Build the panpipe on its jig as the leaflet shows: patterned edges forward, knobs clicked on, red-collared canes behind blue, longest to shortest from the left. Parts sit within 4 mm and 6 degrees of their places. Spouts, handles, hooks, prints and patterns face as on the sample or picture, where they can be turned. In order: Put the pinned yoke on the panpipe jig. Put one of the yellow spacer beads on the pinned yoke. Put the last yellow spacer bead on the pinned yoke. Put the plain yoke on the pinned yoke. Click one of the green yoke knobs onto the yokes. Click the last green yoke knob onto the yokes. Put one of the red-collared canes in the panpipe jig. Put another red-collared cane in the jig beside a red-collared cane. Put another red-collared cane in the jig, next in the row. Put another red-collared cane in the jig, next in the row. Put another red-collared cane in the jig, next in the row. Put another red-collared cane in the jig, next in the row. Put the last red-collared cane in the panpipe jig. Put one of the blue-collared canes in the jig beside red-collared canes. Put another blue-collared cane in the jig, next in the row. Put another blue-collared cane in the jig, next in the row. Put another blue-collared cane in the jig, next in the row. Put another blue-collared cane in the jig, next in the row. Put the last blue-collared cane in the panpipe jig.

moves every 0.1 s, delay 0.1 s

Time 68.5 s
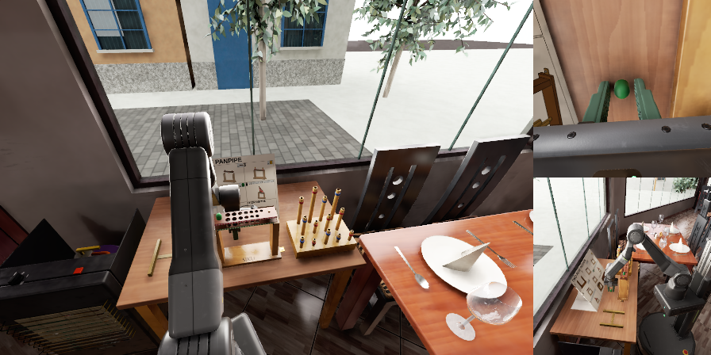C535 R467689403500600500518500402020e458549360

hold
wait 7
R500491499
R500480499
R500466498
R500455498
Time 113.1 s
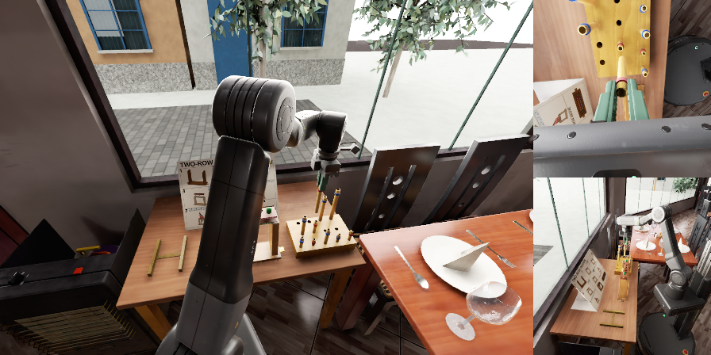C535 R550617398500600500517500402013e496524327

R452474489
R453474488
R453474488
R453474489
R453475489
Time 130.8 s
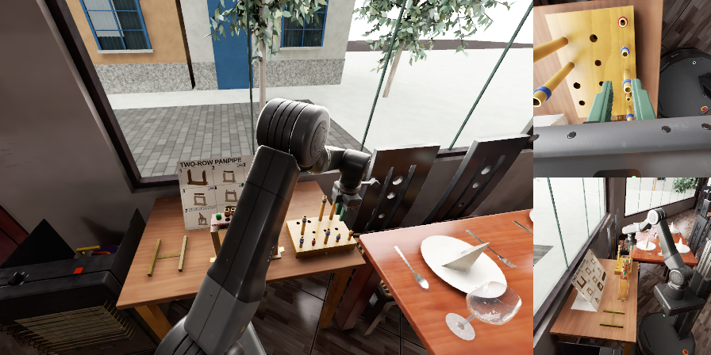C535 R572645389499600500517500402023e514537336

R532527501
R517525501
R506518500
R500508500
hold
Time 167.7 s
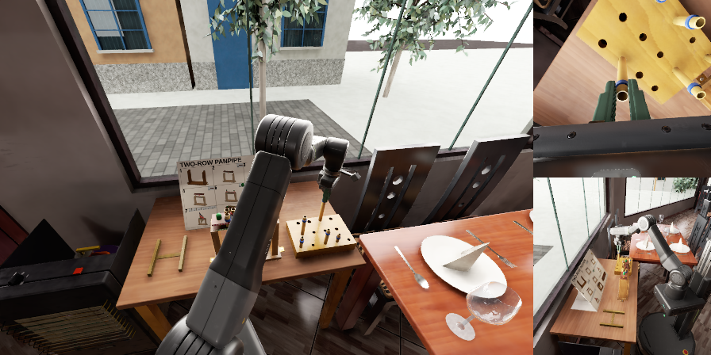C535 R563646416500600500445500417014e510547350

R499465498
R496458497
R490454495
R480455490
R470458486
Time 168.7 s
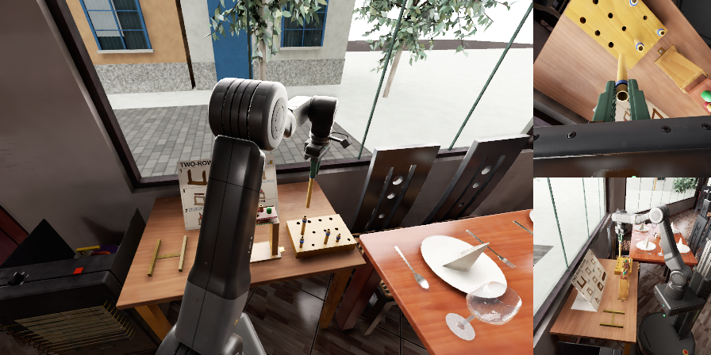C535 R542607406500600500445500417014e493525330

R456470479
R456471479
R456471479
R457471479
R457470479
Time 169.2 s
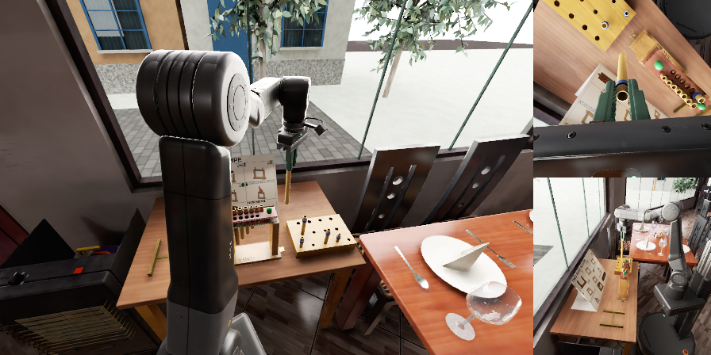C535 R519592395500600500445501417014e481515312

R457470479
R456471479
R456471480
R456472479
R455479478
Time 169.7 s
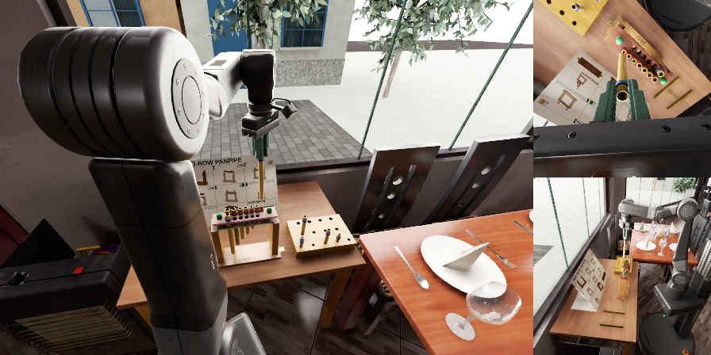C535 R496576385500600500444501417014e473511295

R455490478
R464512484
R477531490
R489533495
R496523498
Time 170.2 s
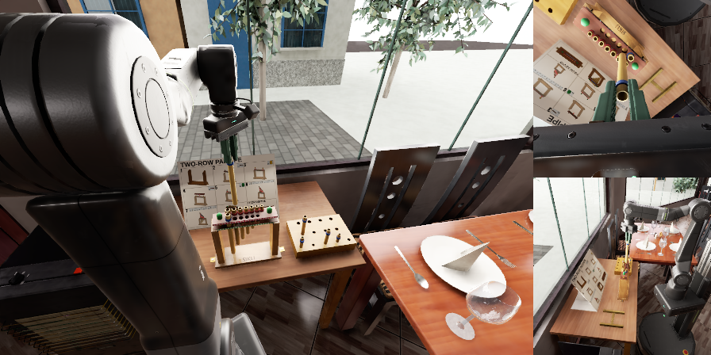C535 R477575376500600500445500417014e472510284

R500511499
hold
hold
hold
R500507500
R500515500
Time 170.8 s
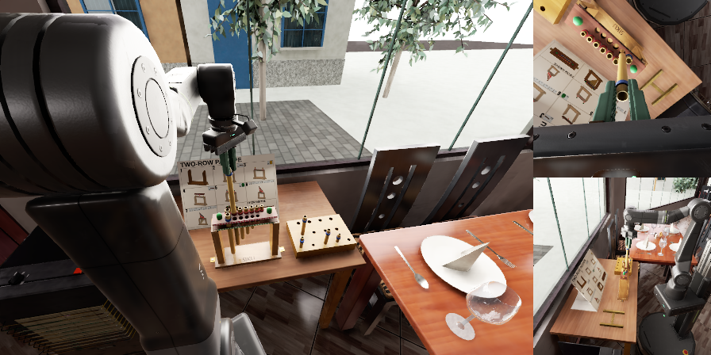C535 R475583375500600500445500417014e471510283

R500518500
R500516499
R500513499
R500509499
R500504500
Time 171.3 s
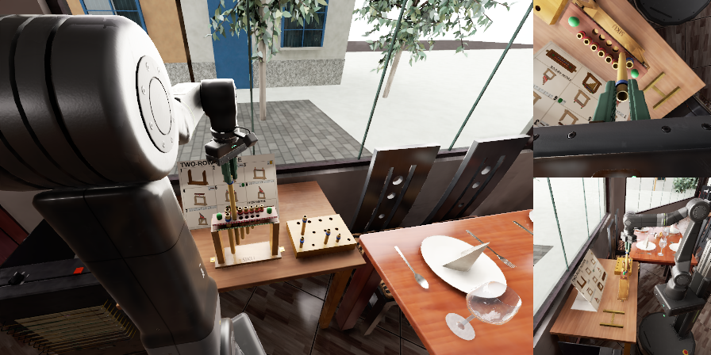C535 R475591375500600500445500417014e471510285

hold
hold
R499505499
R499510499
R500513499
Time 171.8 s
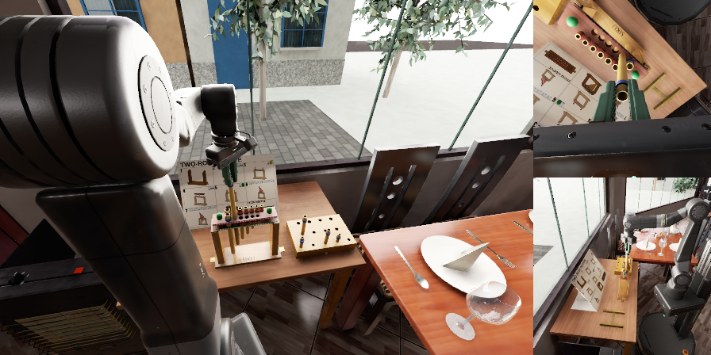C535 R475594375500600500445500417014e471510286

R500513500
R500514500
R500514499
R500513499
R500513499
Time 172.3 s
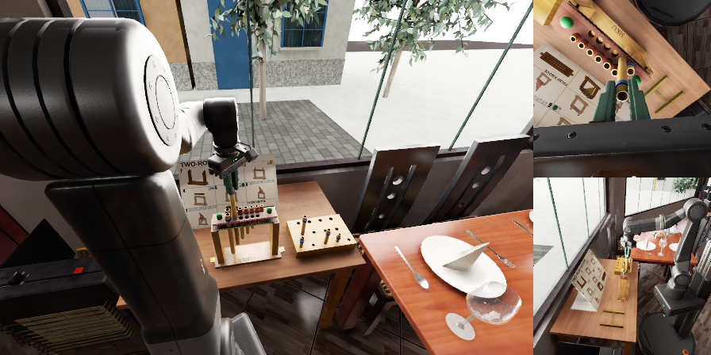C535 R475601375500600500445500417014e471510288

R499516500
R500520500
R500530500
R500540499
R499542499
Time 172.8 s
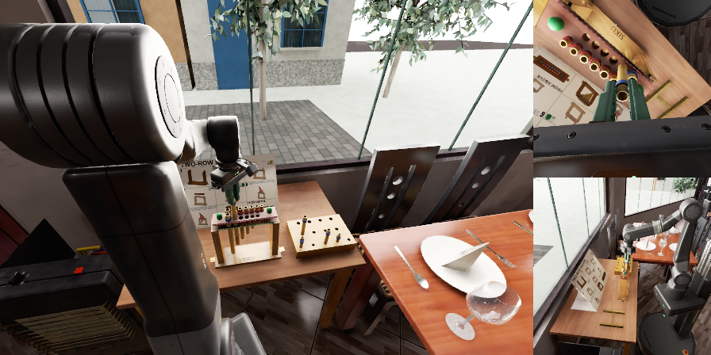C535 R475612375500600500445500417014e470511293

R499537499
R500526500
R500516500501500500510
R500507499500500500504
R500501499500500500500
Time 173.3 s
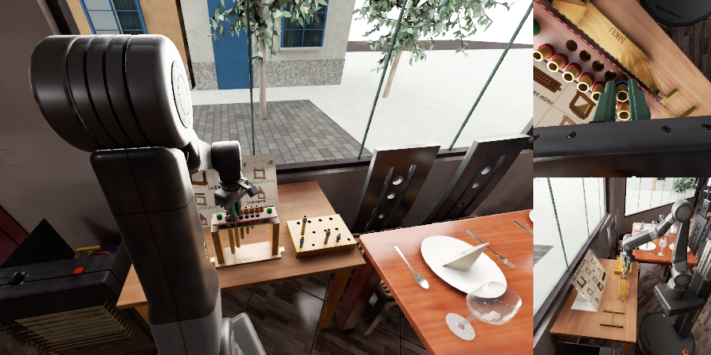C535 R475629375500600500445500417014e469512303

hold
hold
hold
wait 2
R500492499
R500483500
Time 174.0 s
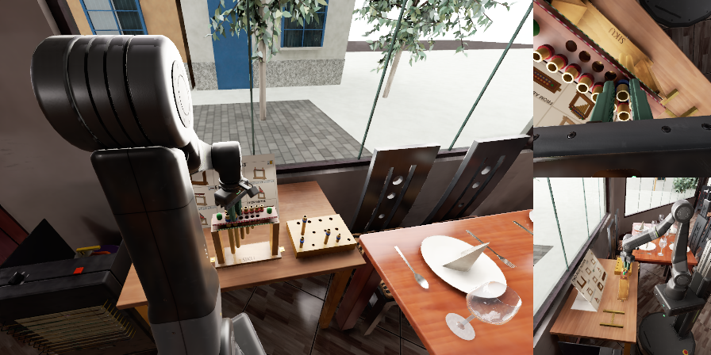C535 R475629375500600500445500417018e469513303

R504470501
R510464503500500500507
R525474507
R539490512500499500500
R546504515
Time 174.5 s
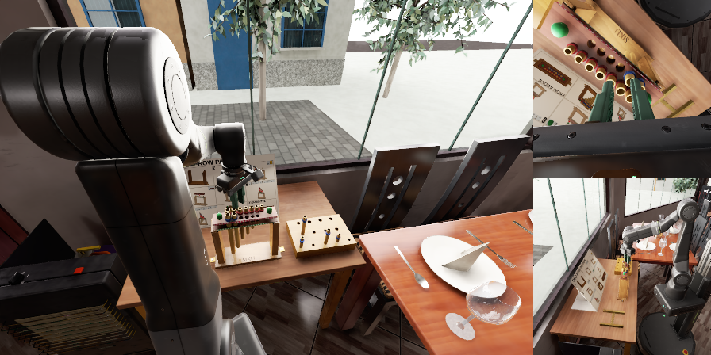C535 R481616377500600500445500417025e471511297

R547511515
R546515515
R546515515
R547515515
R547515515500499499500
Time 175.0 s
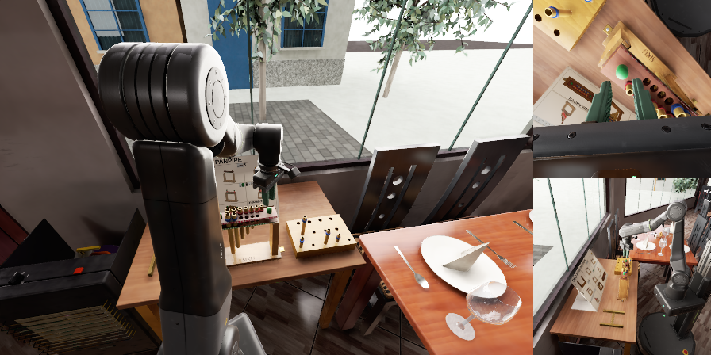C535 R506621385499600500445500416025e477515311

R546515515
R545515514
R544518513
R541523513
R531530510
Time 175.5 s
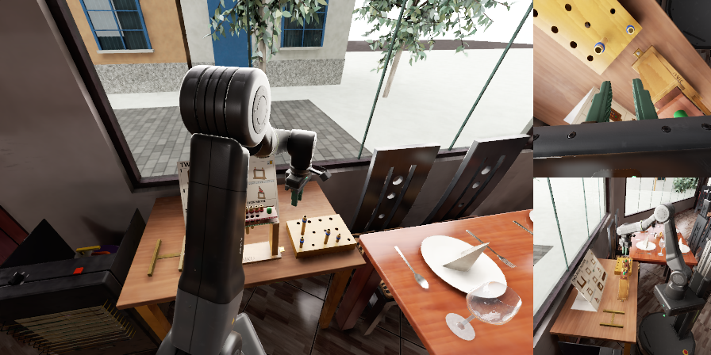C535 R531630393500600500446499416025e489523326

R520534506
R509528502
R503519500
R499509499
hold
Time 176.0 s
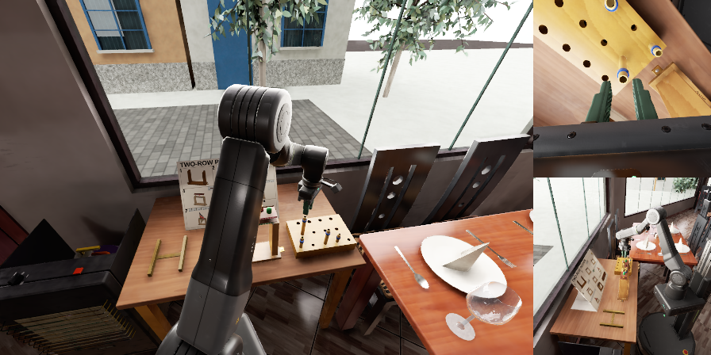C535 R541645396500600500446500416025e497530336

hold
hold
R500505499500499500500
R500511499
R499516499500500500500
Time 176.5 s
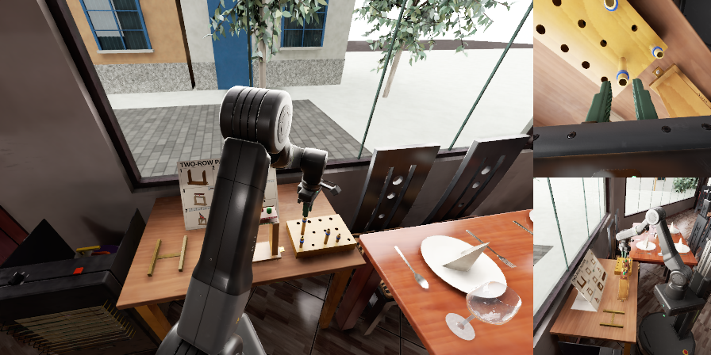C535 R541647396500600500447500415025e497531337

R499518499
R499516499
R500512499
R499506499
hold
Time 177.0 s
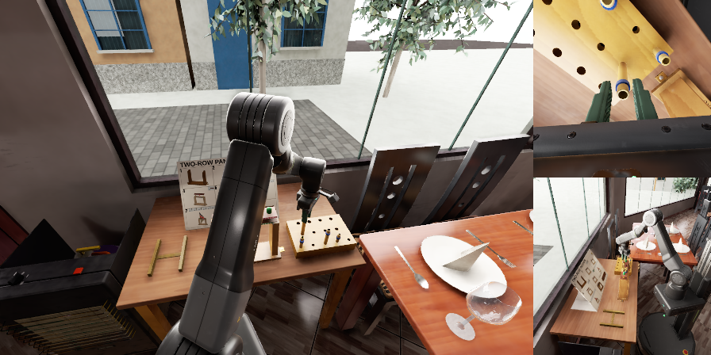C535 R540655396500600500447500415025e499534341

hold
R500499499500500500484
hold
hold
hold
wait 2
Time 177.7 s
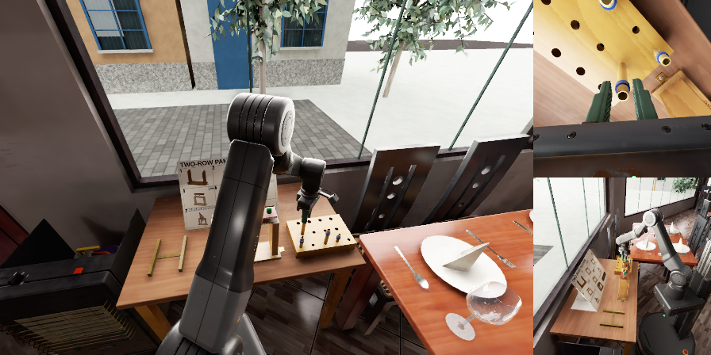C535 R540656396500600500447500416025e499535341

hold
hold
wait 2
R500490499500500500495
R500481499
R499472499
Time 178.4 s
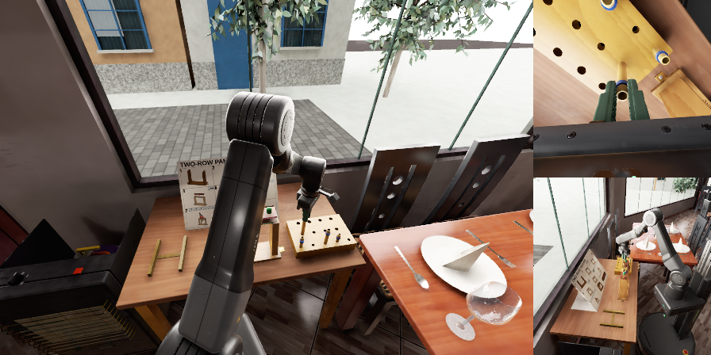C535 R540653396500600500447500416014e499534341

R499466499
R499459499
R498454499
R496449498
R492447496
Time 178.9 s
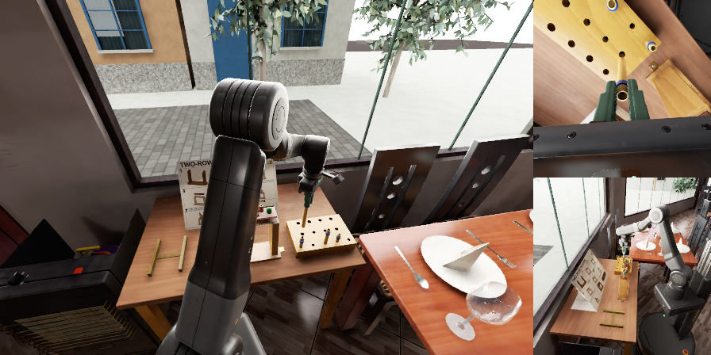C535 R540635396500600500447500416014e495527332

R486447494
R481449493
R474453491500500500500
R469457489
R463461486
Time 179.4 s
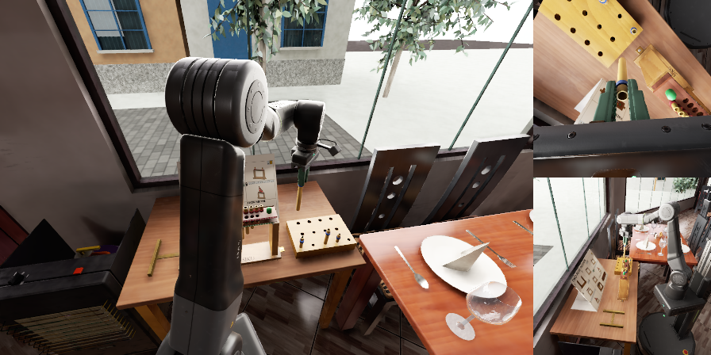C535 R530605393500600500446500416014e487519318

R459466485
R456472484
R454476484
R452478483
R451479482
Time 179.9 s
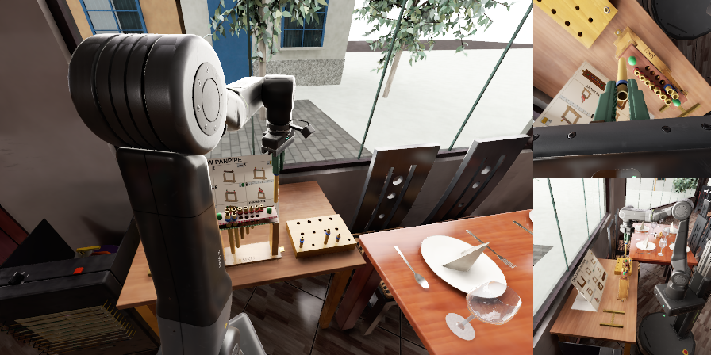C535 R508589385501600500446500416014e477512302

R451481482
R452486483
R459502485
R468518489
R481524494
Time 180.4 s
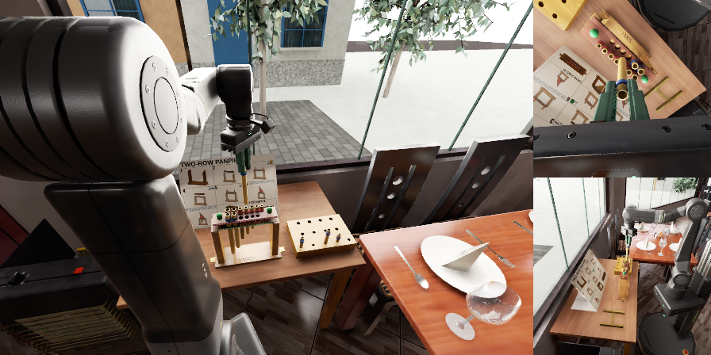C535 R484585377501600500447500415014e472510287

R493520498
R499511500
hold
hold
hold
R500507500
